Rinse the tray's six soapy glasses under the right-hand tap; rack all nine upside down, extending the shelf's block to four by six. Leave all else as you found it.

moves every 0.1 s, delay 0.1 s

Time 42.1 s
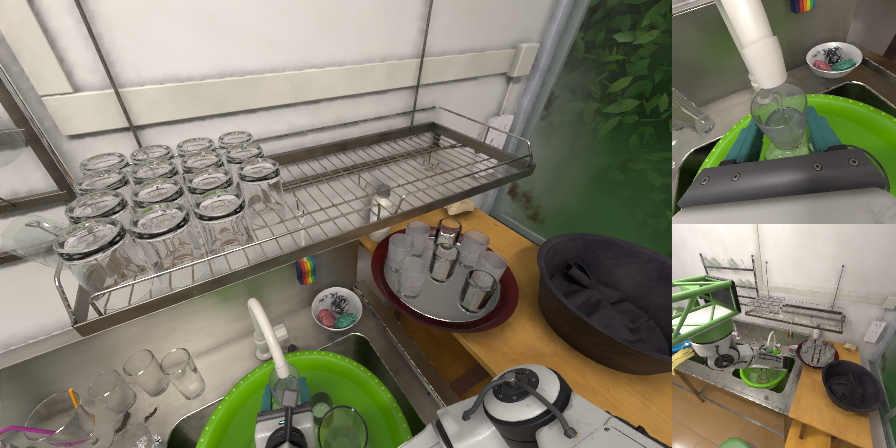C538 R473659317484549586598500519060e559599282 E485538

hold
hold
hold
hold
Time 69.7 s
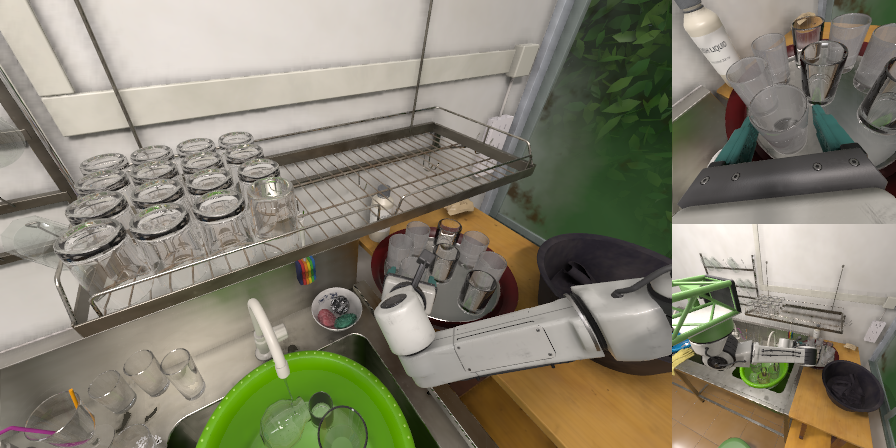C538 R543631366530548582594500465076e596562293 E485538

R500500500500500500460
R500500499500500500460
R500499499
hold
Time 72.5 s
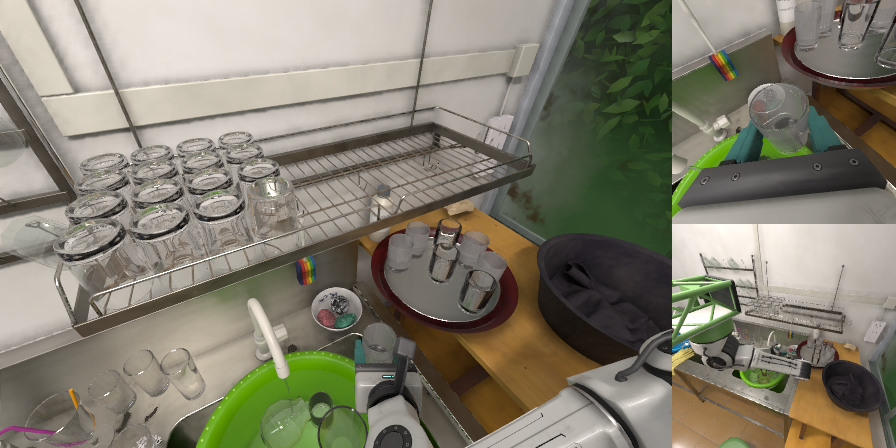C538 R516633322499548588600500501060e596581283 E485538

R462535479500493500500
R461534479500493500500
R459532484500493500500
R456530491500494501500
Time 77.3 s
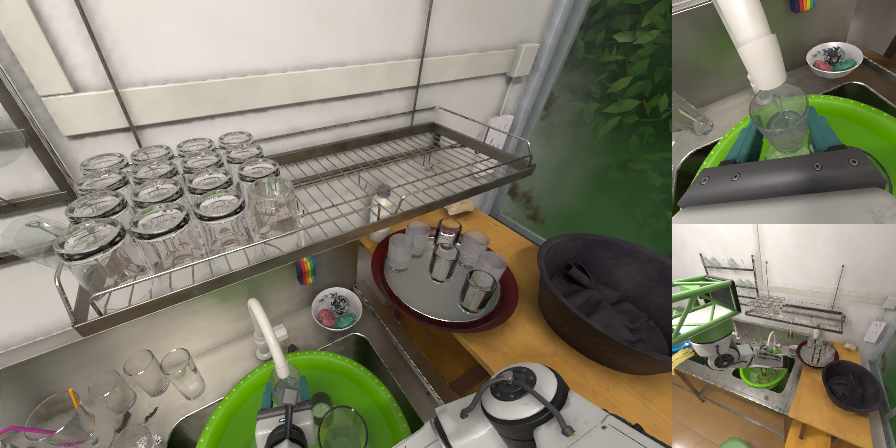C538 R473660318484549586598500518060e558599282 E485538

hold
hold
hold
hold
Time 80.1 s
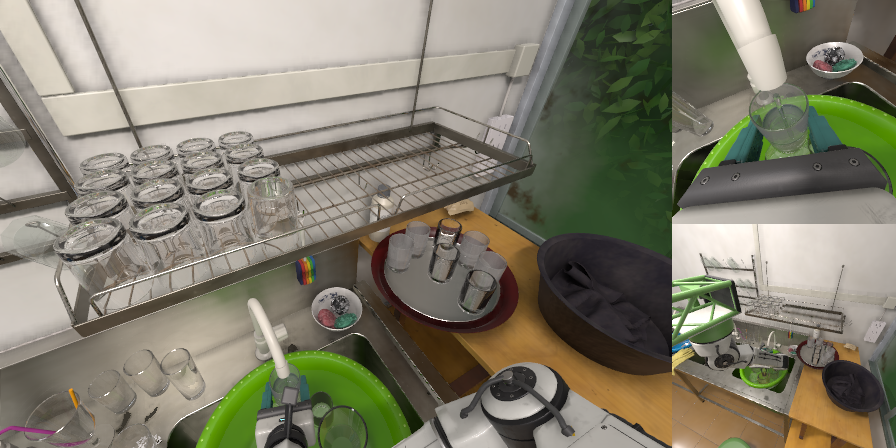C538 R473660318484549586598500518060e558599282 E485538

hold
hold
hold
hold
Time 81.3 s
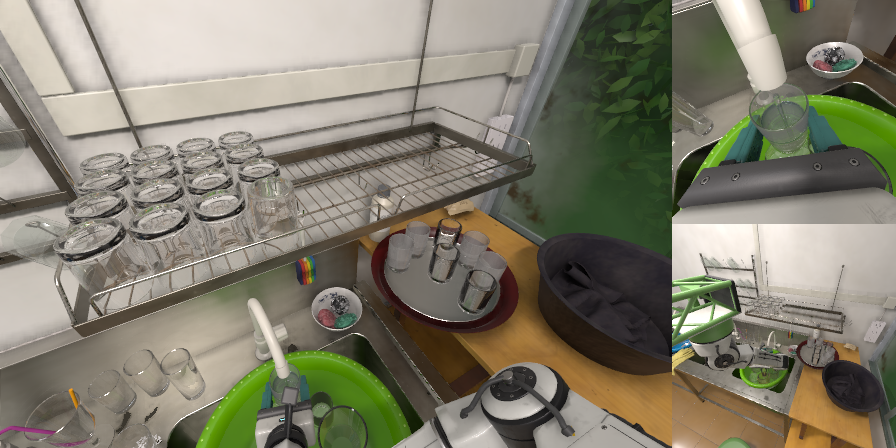C538 R473660318484549586598500518060e558599282 E485538

hold
hold
hold
hold
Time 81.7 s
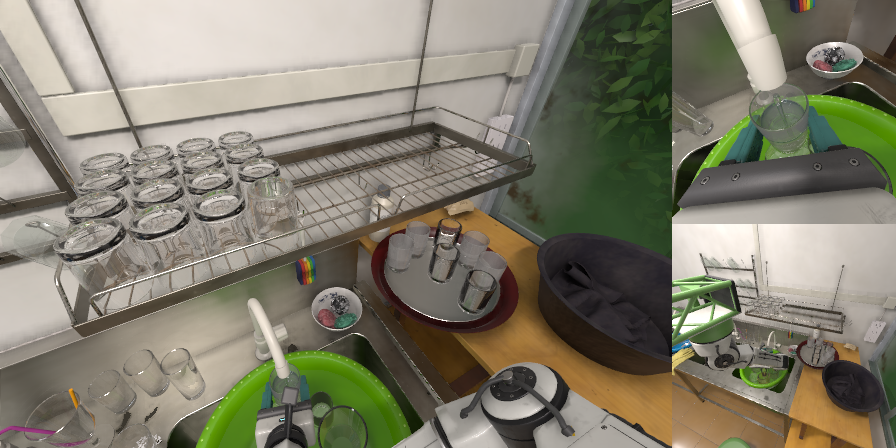C538 R473660318484549586598500518060e558599282 E485538

hold
hold
hold
hold
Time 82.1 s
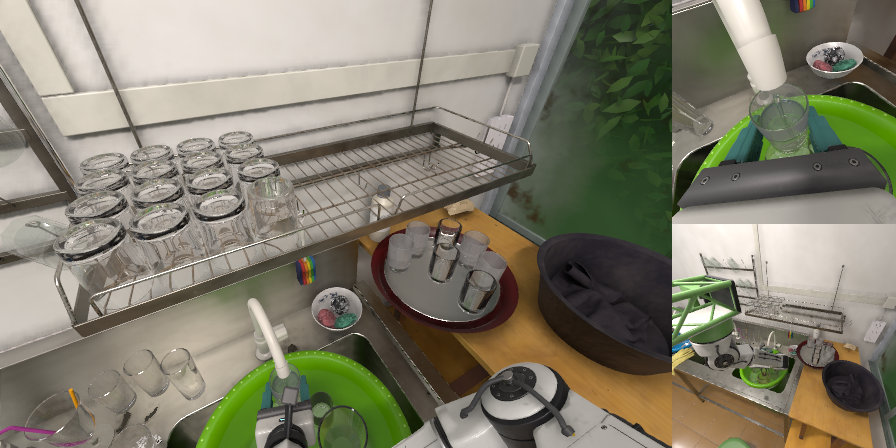C538 R473660318484549586598500518060e558599282 E485538

hold
hold
hold
hold
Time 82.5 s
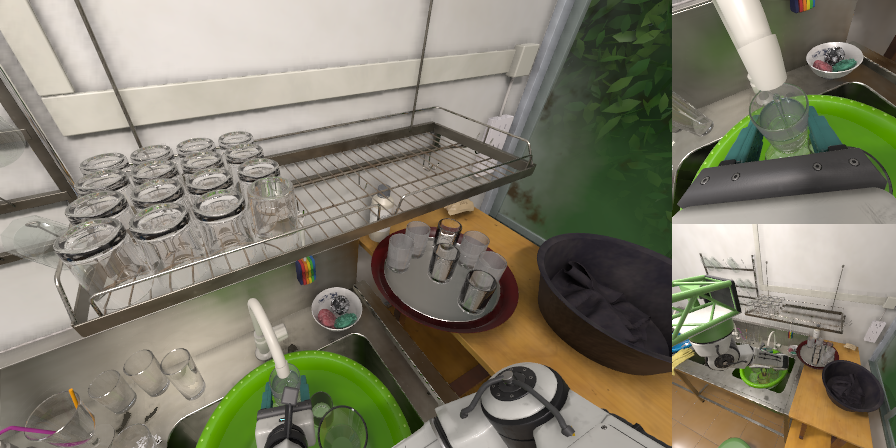C538 R473660318484549586598500518060e558599282 E485538

hold
hold
hold
hold
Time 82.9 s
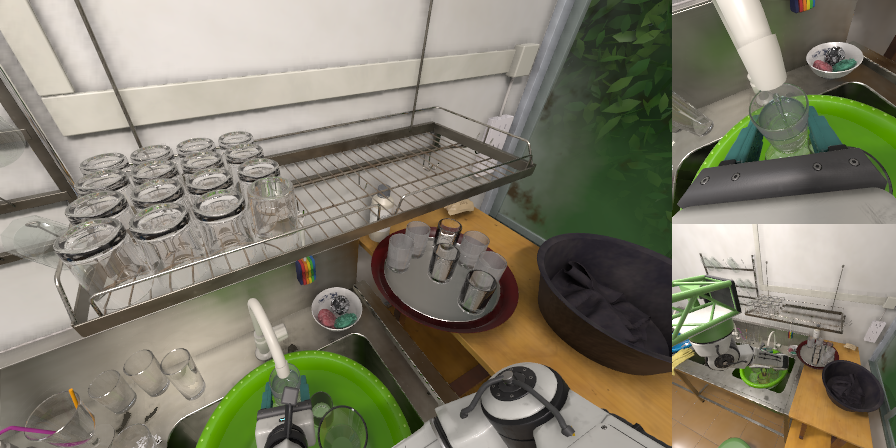C538 R473660318484549586598500518060e558599282 E485538

hold
hold
hold
hold
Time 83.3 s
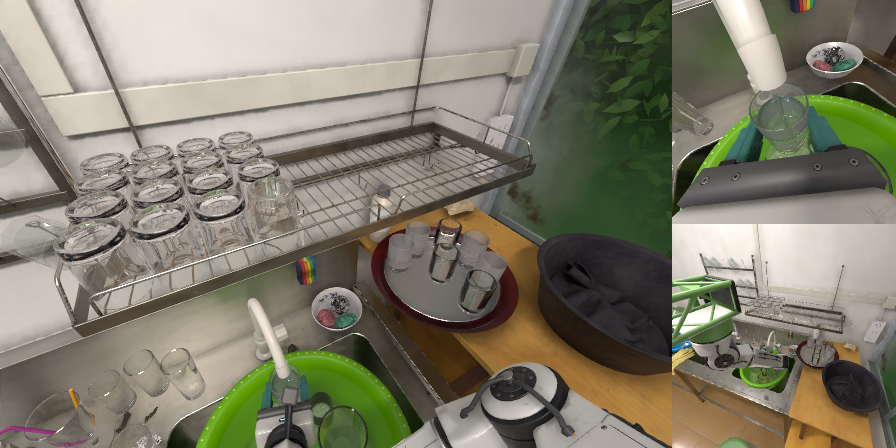C538 R473660318484549586598500518060e558599282 E485538

hold
hold
hold
hold
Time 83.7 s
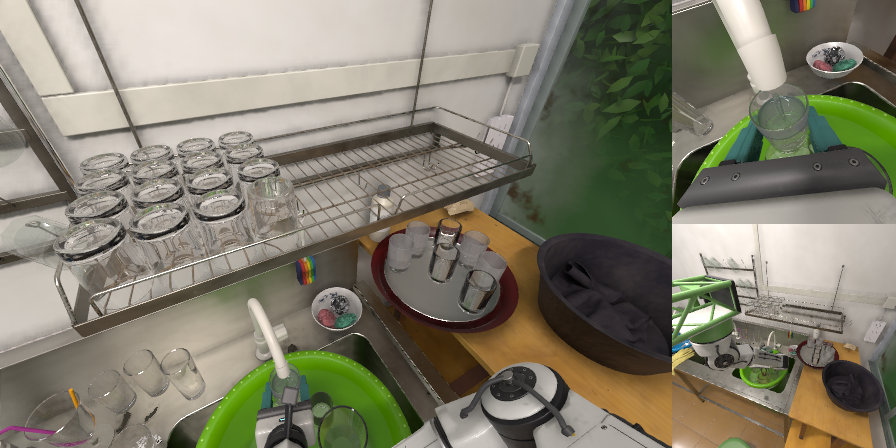C538 R473660318484549586598500518060e558599282 E485538

hold
hold
hold
hold
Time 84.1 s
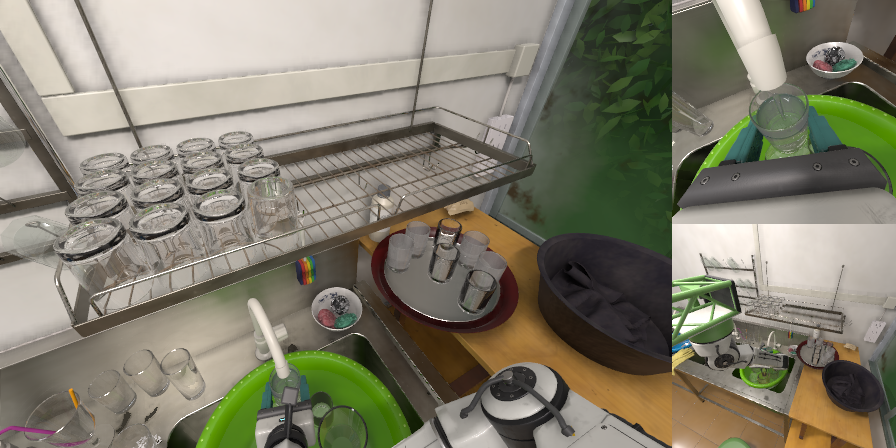C538 R473660318484549586598500518060e558599282 E485538

R504499491496500502500
R509498482491501504500
R513498476487502506500
R513497475485503507500
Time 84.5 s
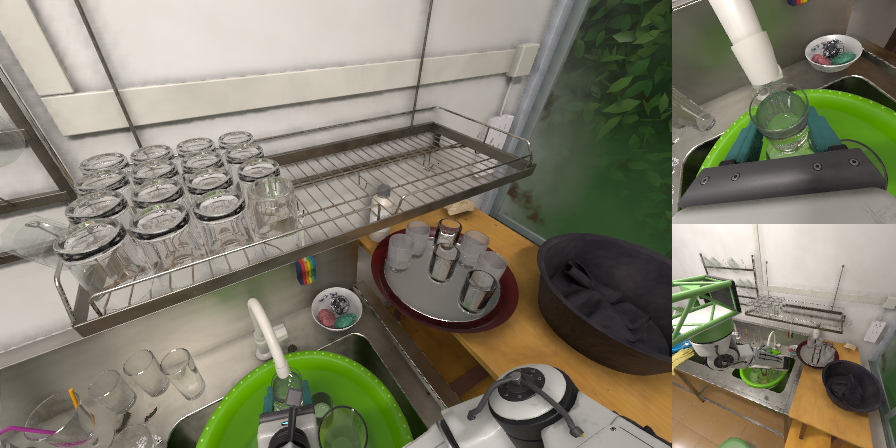C538 R475660314483554583598504518060e562599282 E485538

R511498479483503507500
R508499484483503507500
R505499490483503507500
R503499494483503508500
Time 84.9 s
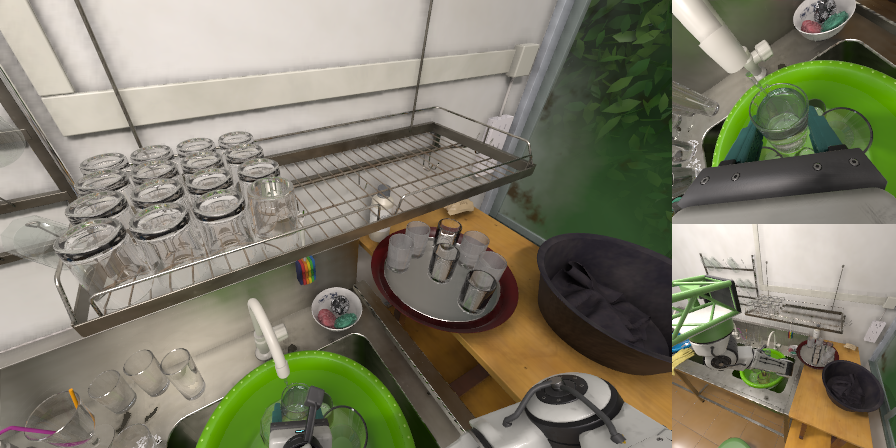C538 R480660306480570568598517511060e572599279 E485538

R502499496483503508500
R502499495484502507500
R502499495484502507500
R502499495483503507500
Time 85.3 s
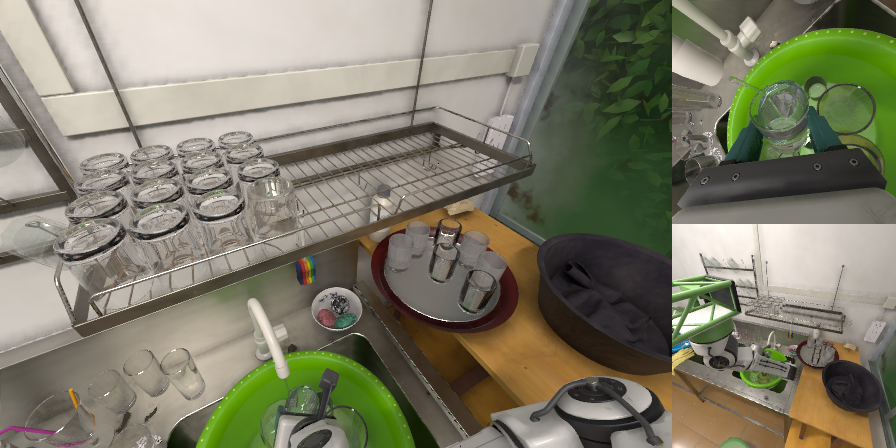C538 R481660303474582550596530501060e579598278 E485538

R502498496483503507500
R502498495483503507500
R502498495483503508500
R502498495483502508500
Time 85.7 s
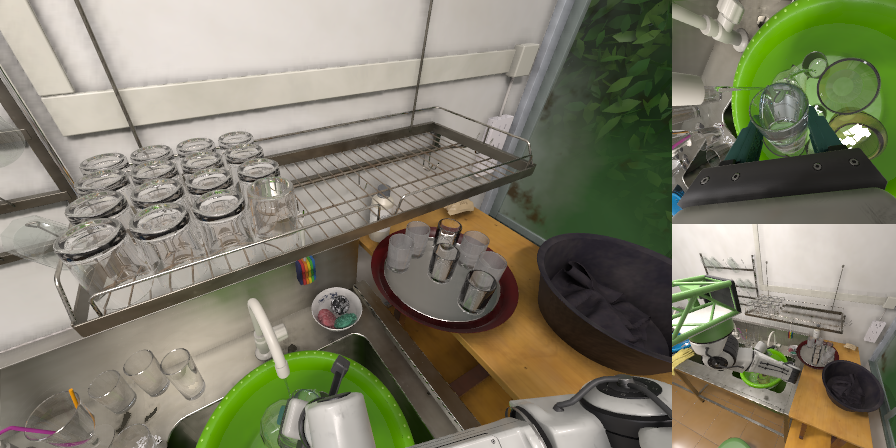C538 R482660301467589530592538489060e585595278 E485538

R502498496483502507500
R502497496483503507500
R501497495483503507500
R502496495484503507500
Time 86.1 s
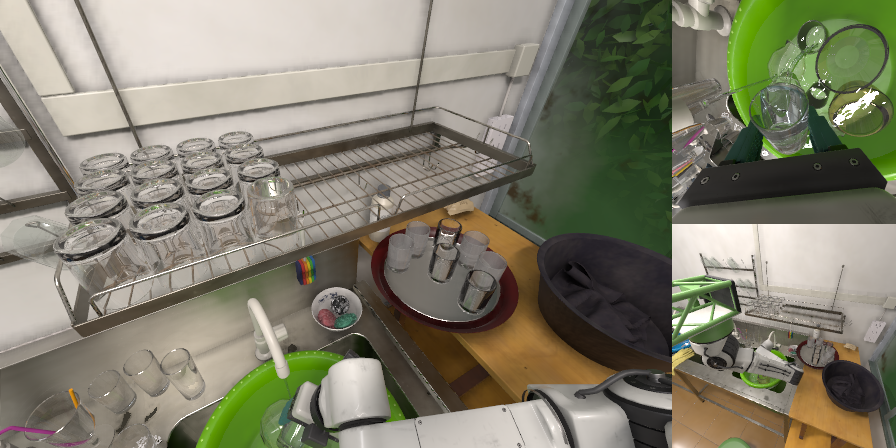C538 R482659299457590509587543475060e590592278 E485538

R502496495484502507500
R502496496483502508500
R502497496483503508500
R502496496483503507500
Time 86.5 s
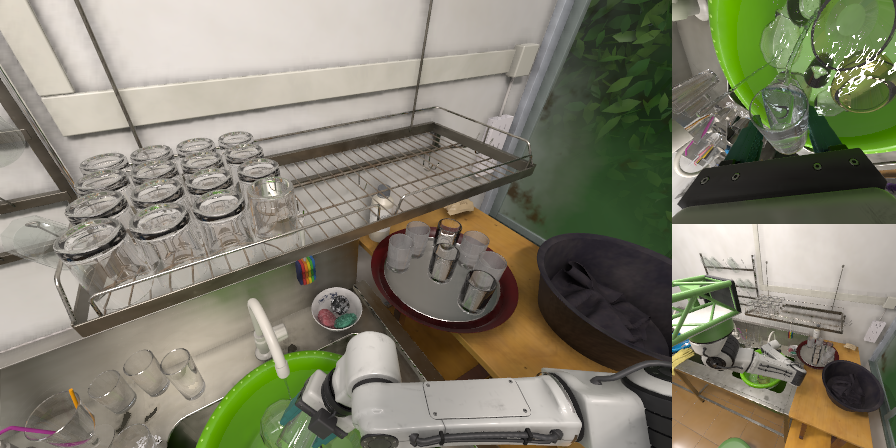C538 R483658297448585489581545461060e593589279 E485538

R502496495483503507500
R501495496483502507500
R501495496482502507500
R501495496483503507500
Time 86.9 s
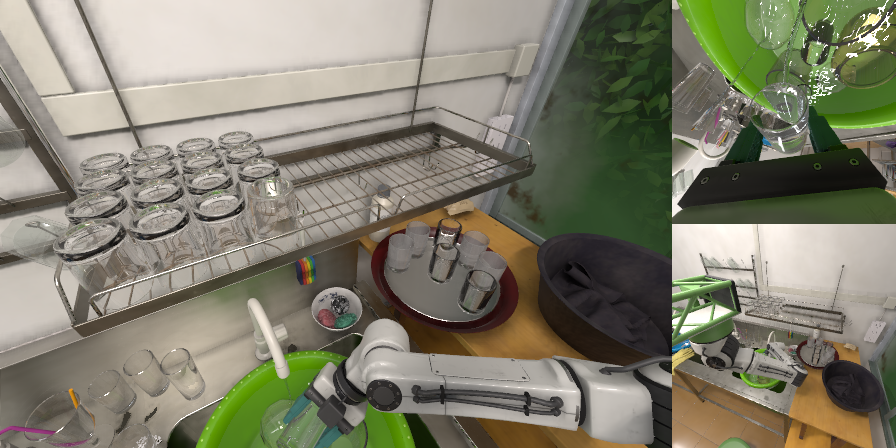C538 R483657296438574472574542447060e595588279 E485538

R502496496483503507500
R502495496483502507500
R501495497486502507500
R501496497489502505500
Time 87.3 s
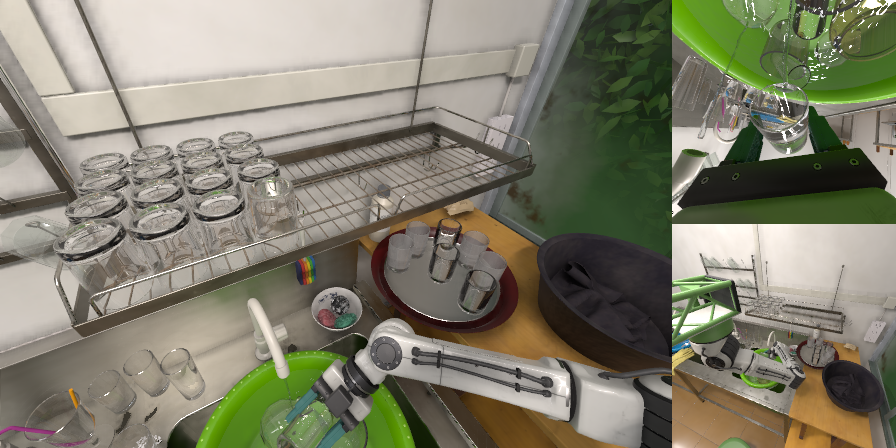C538 R484655294430558458568534435060e594593276 E485538

R501497499494501503500
hold
hold
hold
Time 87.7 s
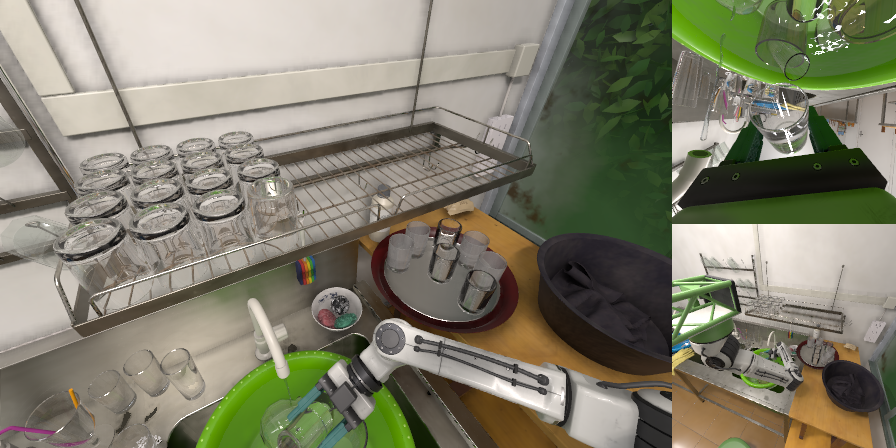C538 R484654294427550454565531430060e593595273 E485538

hold
R508487503500502497500e512487505
R518473507501503494500
R526462510503504492500
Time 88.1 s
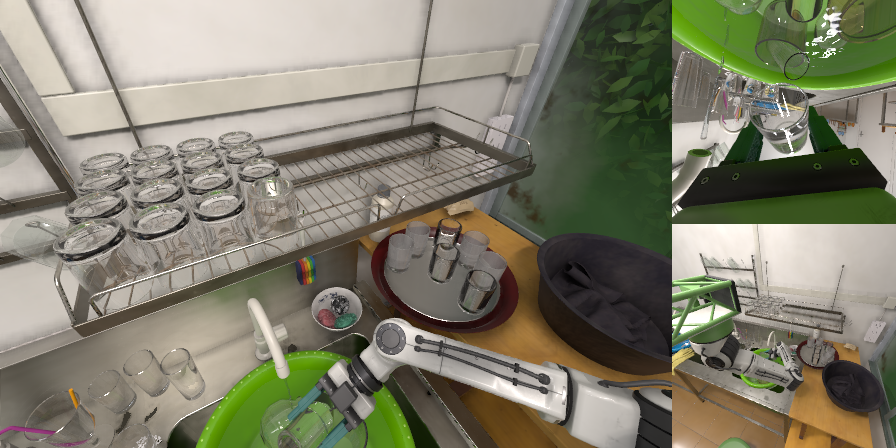C538 R485652294427551454565530430060e595593274 E485538

R528458510503505491500
R530454512503506490500e532458505
R530453512503505491500e529455505
R529453512503505491500e526456502
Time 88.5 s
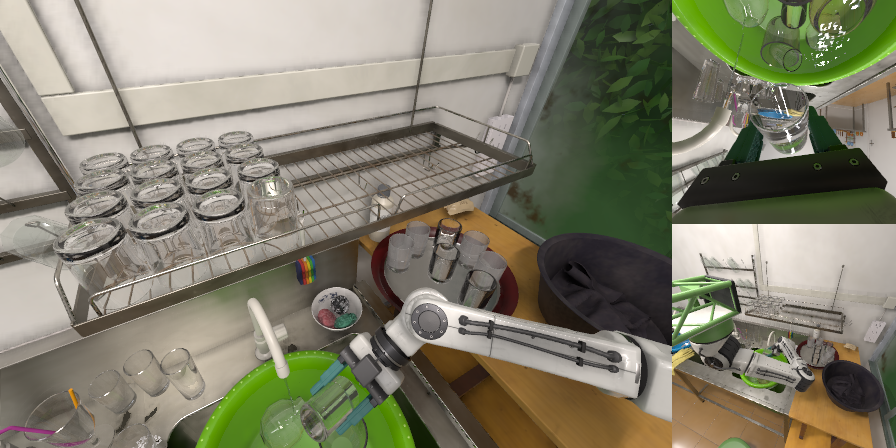C538 R497635299432562462563524426060e608578276 E485538

R529454512503505492500e523459499
R529453513503505492500e521459498
R528453513502505493500e518460497
R527452513502504493500e516460496
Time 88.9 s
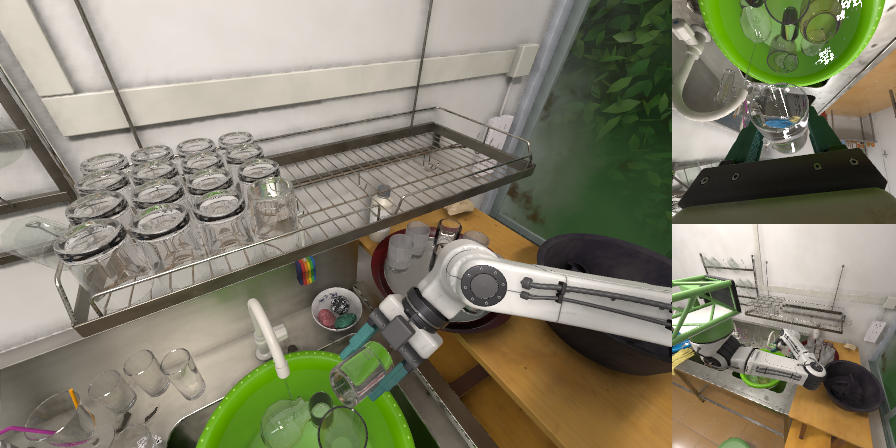C538 R509616304438572471560520423060e618560276 E485538

R528452513502504494500e514460494
R527452513502504494500
R527452514501505495500
R526451514501504496500e509465492
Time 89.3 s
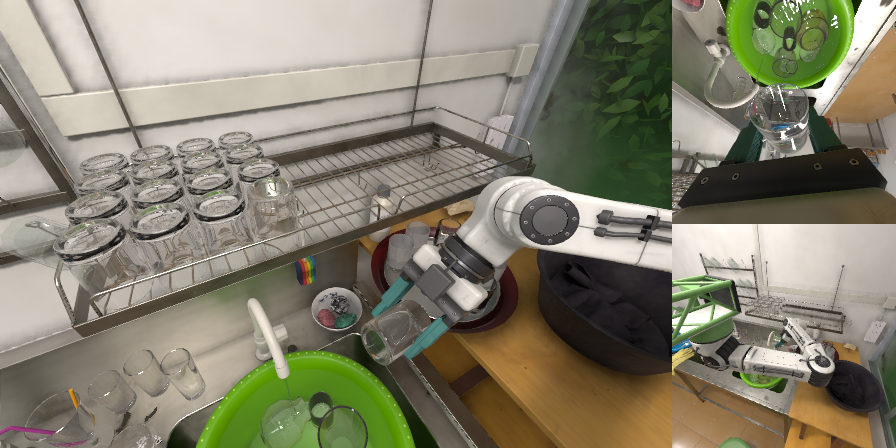C538 R521595310443579477557517419060e625543274 E485538

R525451514501504496500e507464491
R524451513501504496500e505469492
R524451514501504497500e504470491
R524451516501504497500e502469492
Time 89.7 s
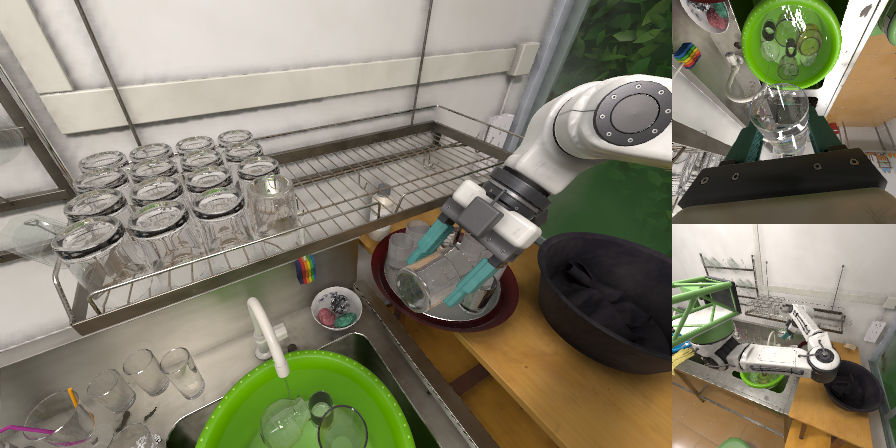C538 R532574315447583482552515416060e628529270 E485538

R524453519501504497500e499473495
R521455527501504498500e494475501
R518461535502504498500
R511471545502504498500
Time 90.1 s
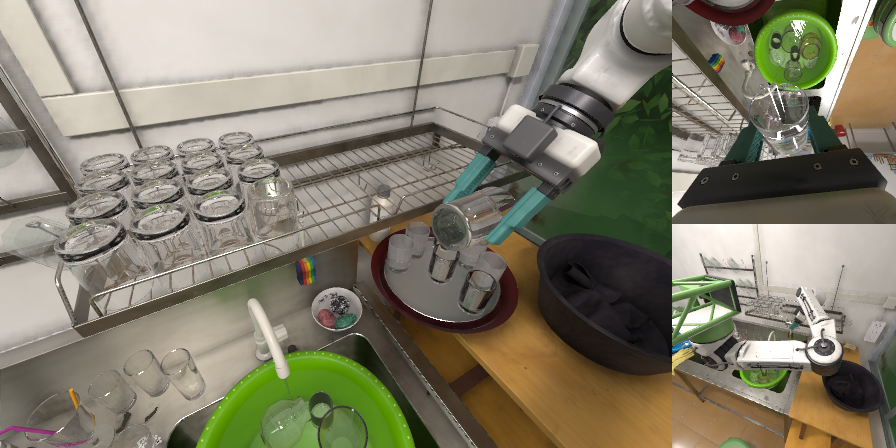C538 R542555324449585487548515413060e627517268 E485538

R506481551502504499500e477493525
R500492556503504501500e473498529
R497499558503504501500e470502530
R495505558502504501500e465505533
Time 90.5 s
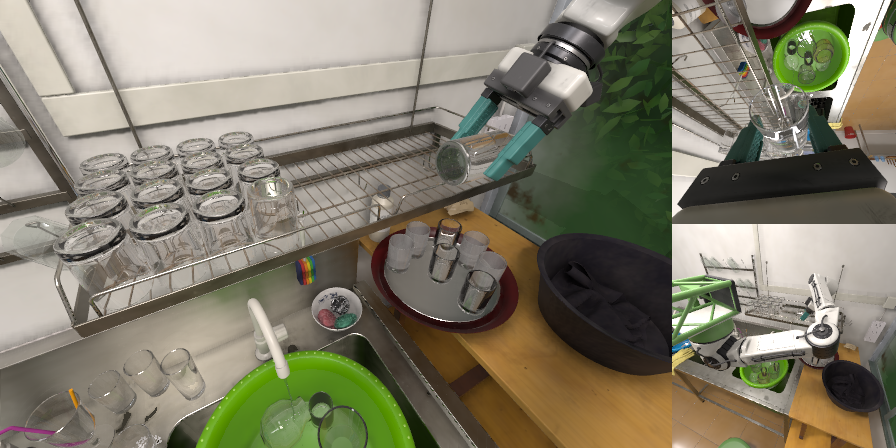C538 R545546345450586492543517411060e618513278 E485538

R495510556502503500500e462507532
R496522547500503499500e464513529
R496532537498502498500e466516525
R497534523497501498500e476516516
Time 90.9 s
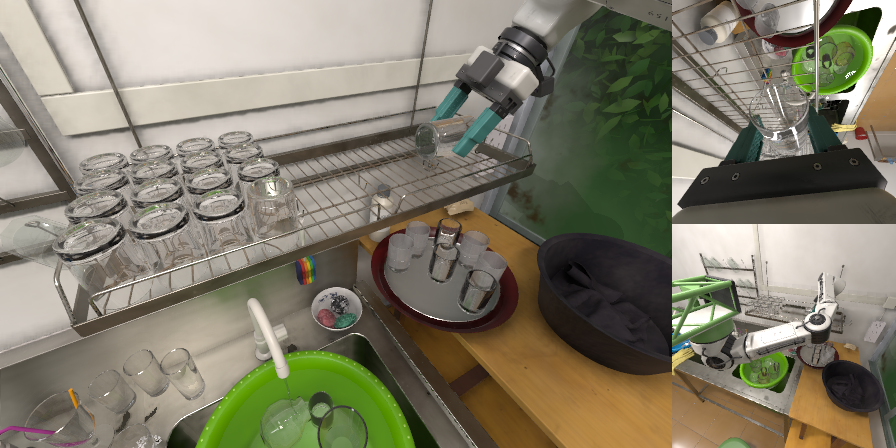C538 R543550367449586495539518410060e603516291 E485538

R499529511e488513510
R500523504499500499500
R500517501500500500510
R499509500
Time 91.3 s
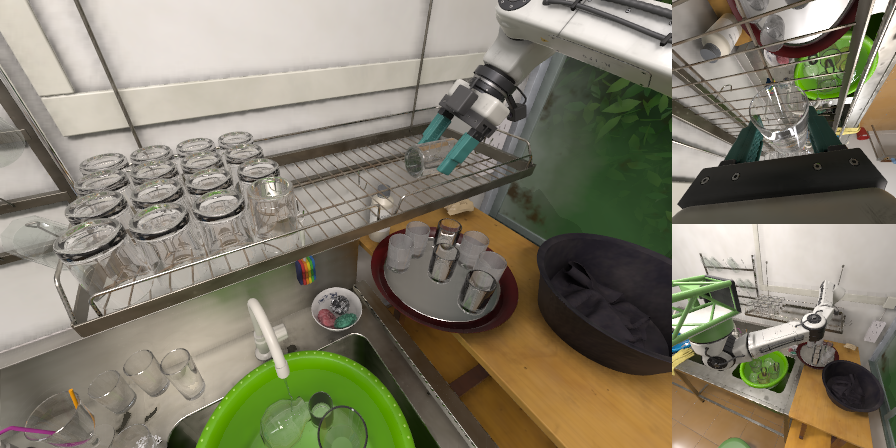C538 R543562374451587493539514409060e596522296 E485538

hold
R500500500
hold
hold
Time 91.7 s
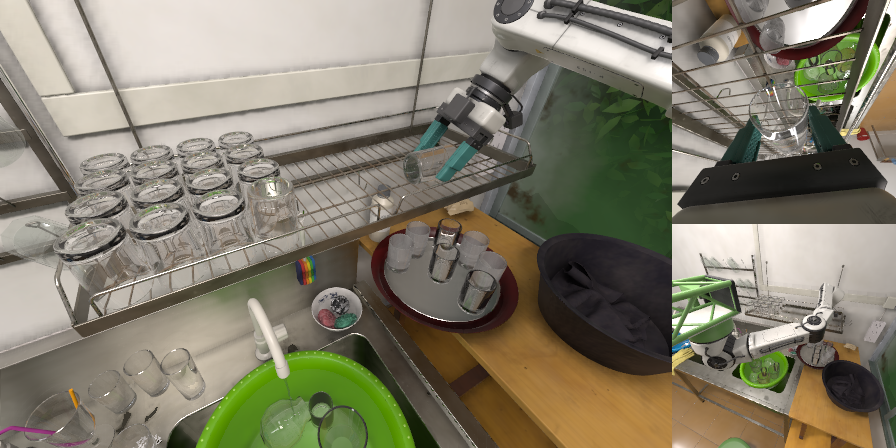C538 R543565374450586493539514409069e596524296 E485538

hold
hold
hold
R500500499501501494500
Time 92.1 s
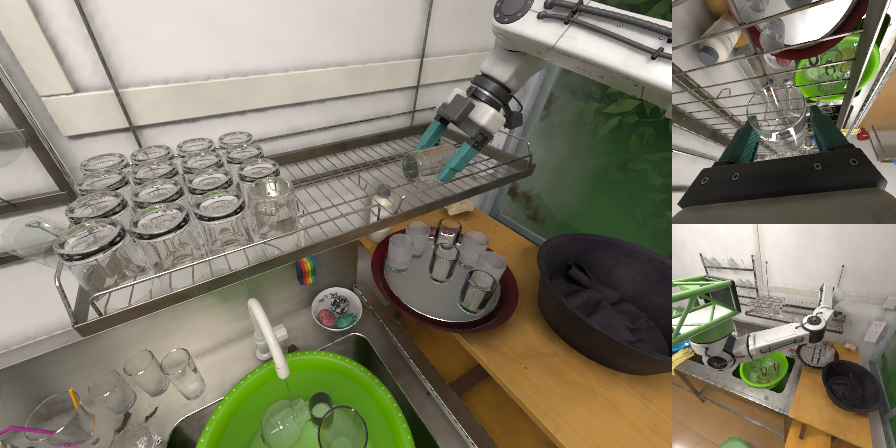C538 R543565374450586493538514409070e596524296 E485538

R500501499502502488500
R499500500503502484500
R500500500504502482500
R500500500505502481500e490479501
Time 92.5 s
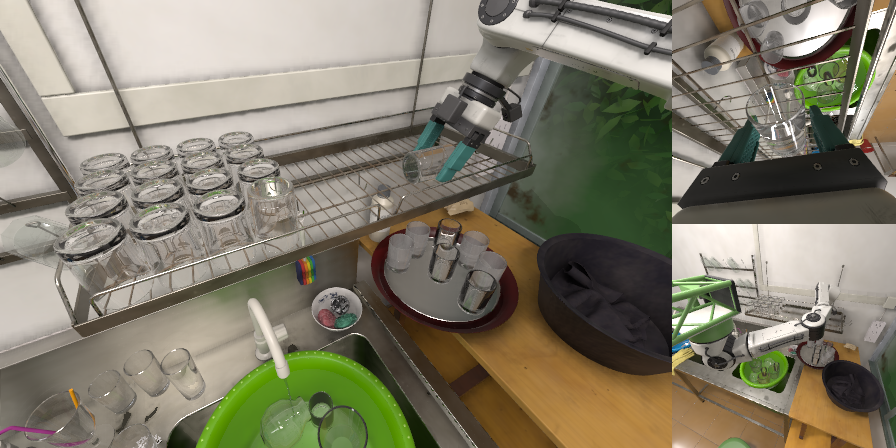C538 R542565374463593496538511408070e595520297 E485538

R500500499505501481500
R500500499505501481500
R500500499505501481500
R500499500505501480500
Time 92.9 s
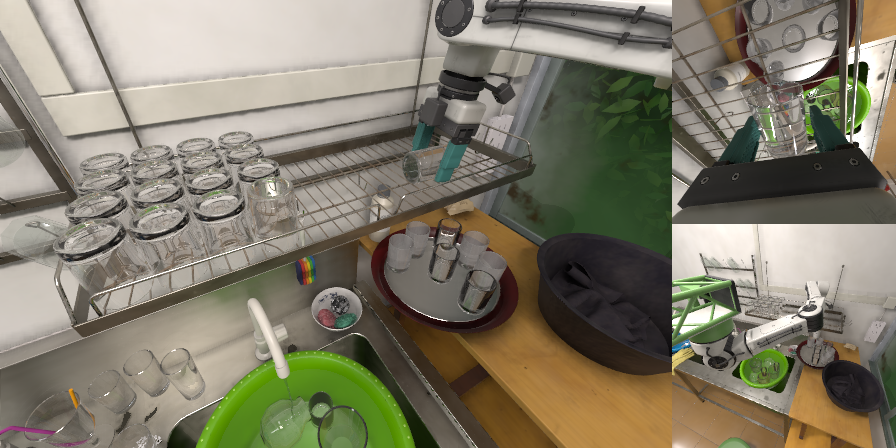C538 R543565374490599503539507408070e591512297 E485538

R500498500505501480500e481485503
R500498500506501481500
R500498499506501481500
R499499499506501481500
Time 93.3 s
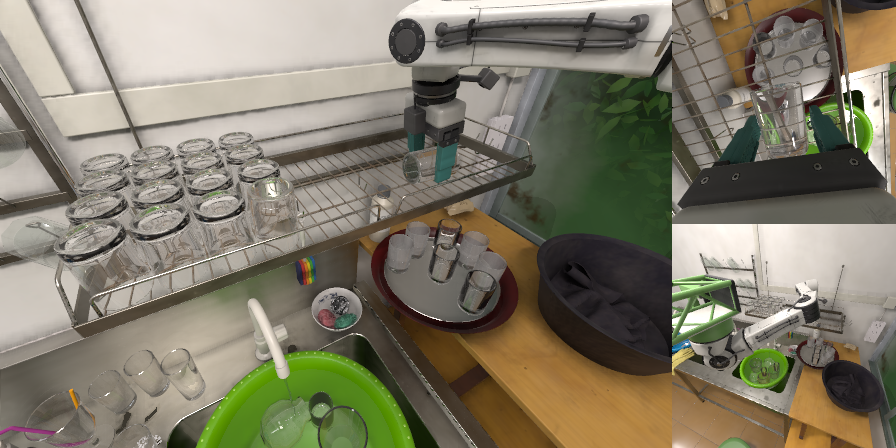C538 R543565374518598511539503408070e583507298 E485538

R499498500507500481500e479491503
R500498500507500482500
R500498499507500482500
R499498499507500481500
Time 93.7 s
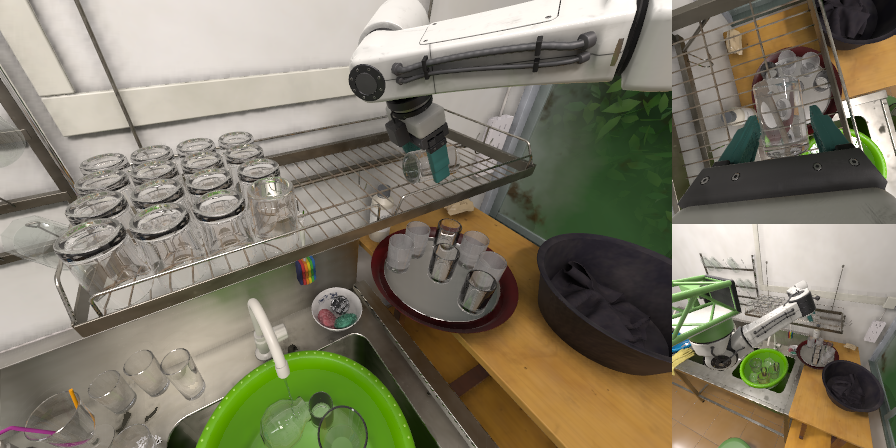C538 R542564374544588520539501408070e575504299 E485538

R499498499506500482500
R499498500506500485500
R500498500505500488500
R500498499503500493500
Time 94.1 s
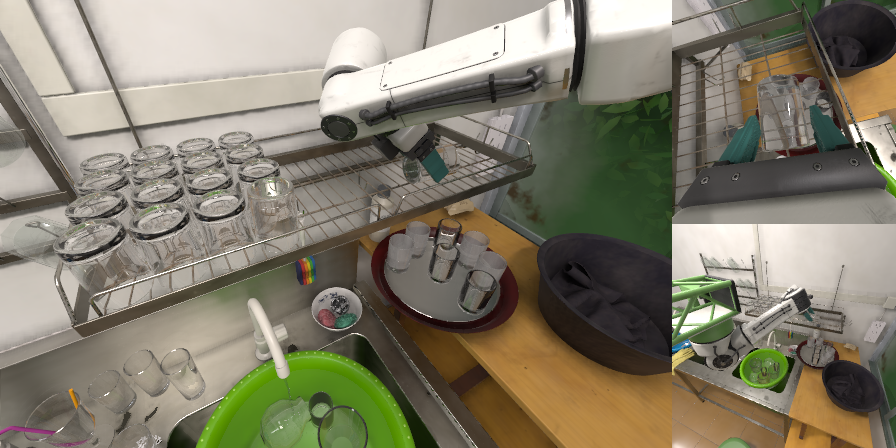C538 R542563374564572527539500408070e567504301 E485538

R499499499e494497500
hold
R500499500500500500460
R501499500500500500460
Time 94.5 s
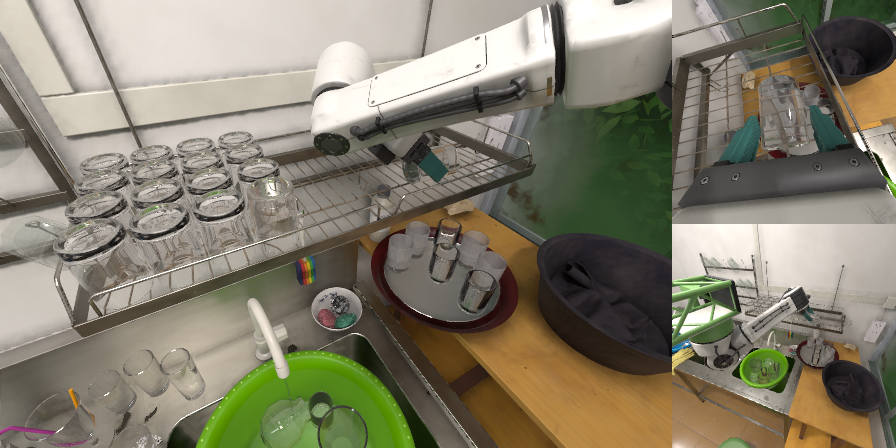C538 R542563373568567529539500408070e565503301 E485538

R501500500500500500460
R500500500
hold
R500499499500500500460
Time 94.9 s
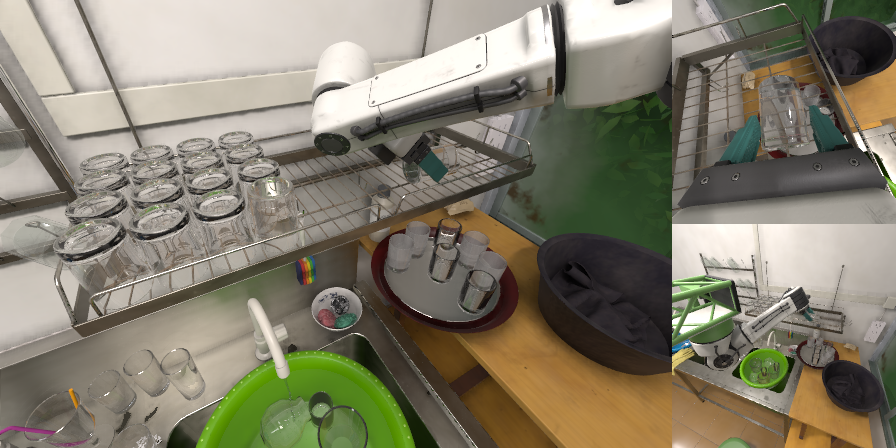C538 R542563374569567529539500408064e565503301 E485538

R500499499500500500490
R500499500500500500490
R500499500500500500490
hold
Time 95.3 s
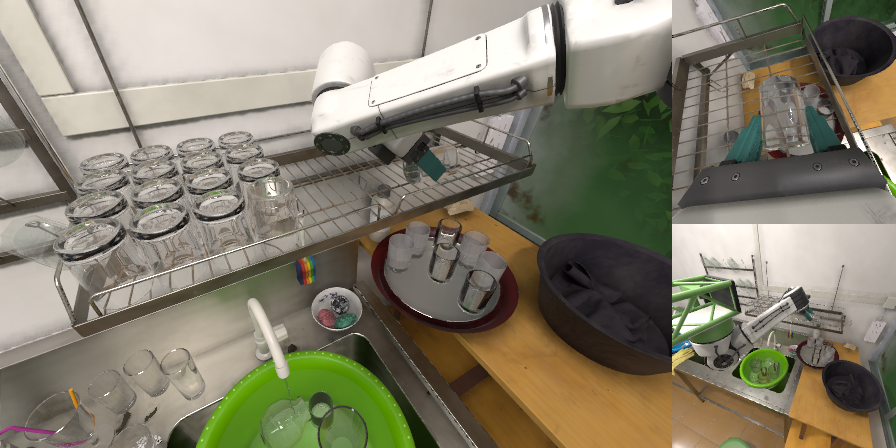C538 R542563373569567529539500408059e565503301 E485538

hold
hold
hold
hold
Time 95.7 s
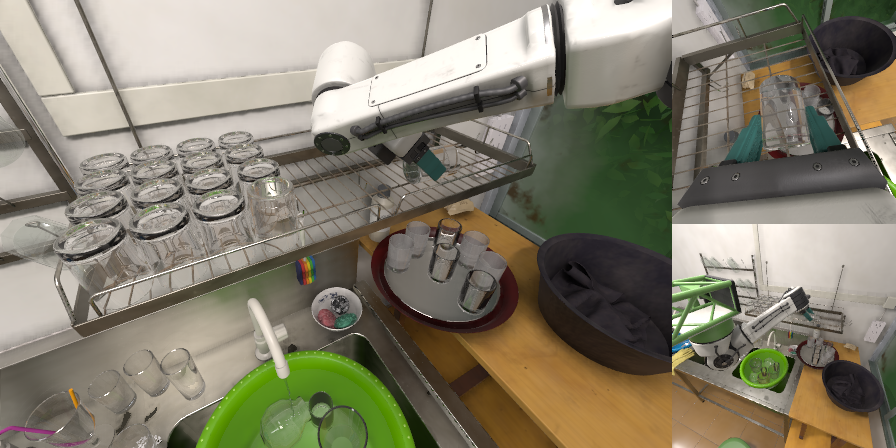C538 R542563373568567529539500408059e565503301 E485538

R500495499498502505500
R499490498496503510500
R499485497495504514500
R497483496494505516500
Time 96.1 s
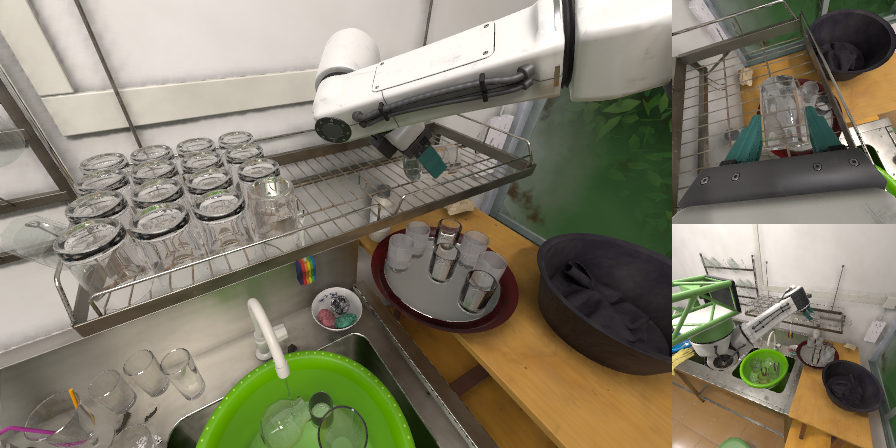C538 R542561373564572526537500407059e566502301 E485538

R495483497494506517500
R492485499495506518500
R489488500496506518500e504497498
R487490501497506518500e502498499
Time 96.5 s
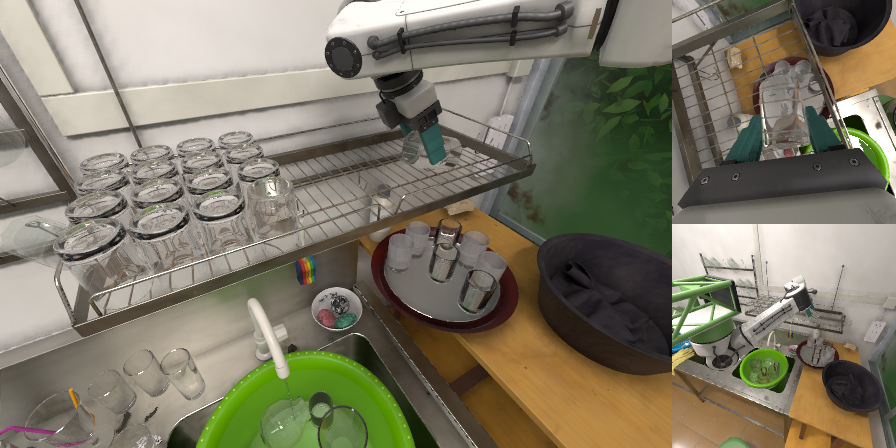C538 R540555372546588515529501404059e570501299 E485538

R483492502497506517500e500502501
R481494503497507517500e499506502
R480495504498507518500e498504503
R479495504498507518500
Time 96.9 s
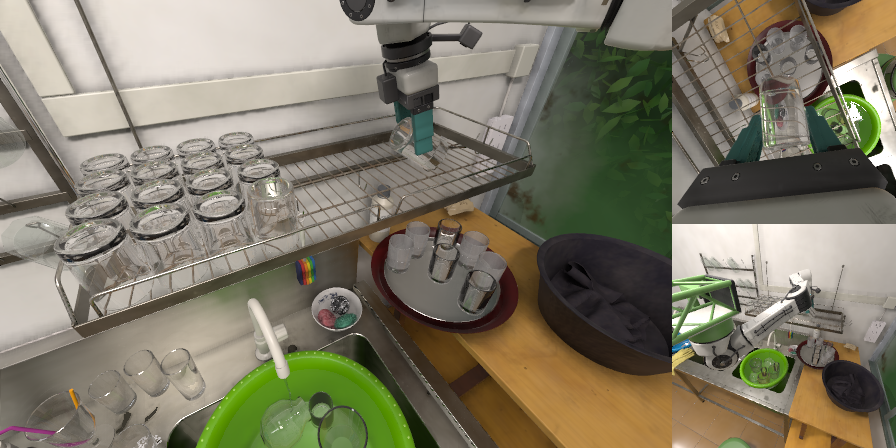C538 R533552373523597507520502402059e570501300 E485538

R479494504498507518500
R479495504498507517500
R478495504498507517500
R476495504498507518500
